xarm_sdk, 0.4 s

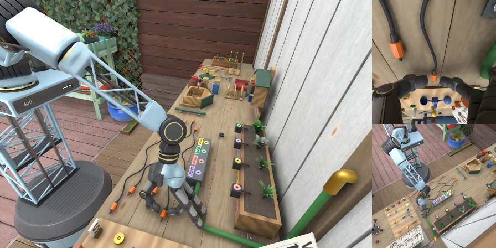R 880 -213 18, 9 -41 -91, 100 5 7, 24, tips 0 -25 158, 30 125 157, 0 22 160, -30 124 157. Camera 1020 -504 586, -23 79 -56, 95 31 5
arm.set_servo_cartesian([879.9, -213.0, 18.1, 175.6, 24.7, 91.3])
arm.set_gripper_position(135)
arm.move_thumb(0.0, -25.0, 157.8)
arm.move_index(30.3, 124.8, 156.7)
arm.move_middle(0.0, 22.4, 159.7)
arm.move_ring(-30.3, 124.1, 157.3)

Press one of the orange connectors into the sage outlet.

arm.set_servo_cartesian([880.0, -212.9, 4.9, 175.5, 24.7, 91.2])
arm.set_gripper_position(137)
arm.move_thumb(0.0, -25.3, 158.0)
arm.move_index(30.3, 123.5, 158.1)
arm.move_middle(0.0, 22.7, 159.8)
arm.move_ring(-30.3, 124.4, 157.0)
